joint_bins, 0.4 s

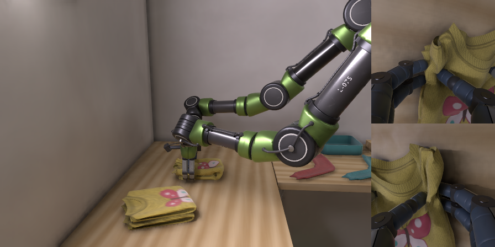R joints 10 39 46 53 -104 71, 659 -195 21, -1 28 -96, 23 -93 -28, 11, tips 0 -15 146, 12 13 147, -12 13 147. L joints -19 25 70 48 -66 113, 630 -75 22, 10 -25 -96, 23 -94 26, 12, tips 0 14 146, 12 -15 146, -12 -16 147. Torso joints 588. Base. Camera 283 991 467, 31 -92 -23, -95 -31 -3

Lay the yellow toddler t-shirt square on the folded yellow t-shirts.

130 130 122 134 127 124 0 128 128 128 128 124 128 128 124 128 130 126 128 138 131 121 0 128 124 129 128 132 128 128 132 128 128 128 128 128
